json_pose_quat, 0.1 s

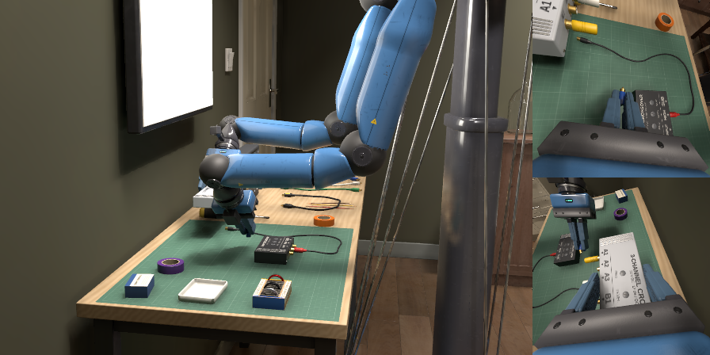R 507 -155 118, 13 77 -63, 99 -16 0, 75. L 416 11 56, -28 -61 -74, -95 31 11, 11. Base. Camera 348 1521 481, 2 -98 -19, -100 -2 1
{"right": {"position": [0.507, -0.155, 0.118], "rotation": [0.280, -0.686, -0.585, -0.330], "gripper": 0.075}, "left": {"position": [0.416, 0.011, 0.056], "rotation": [0.318, 0.563, -0.744, 0.170], "gripper": 0.011}, "base": [0.000, 0.000, 0.000]}

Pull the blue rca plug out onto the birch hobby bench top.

{"right": {"position": [0.506, -0.155, 0.119], "rotation": [0.280, -0.686, -0.585, -0.331], "gripper": 0.065}, "left": {"position": [0.414, -0.008, 0.056], "rotation": [0.301, 0.618, -0.713, 0.141], "gripper": 0.000}}
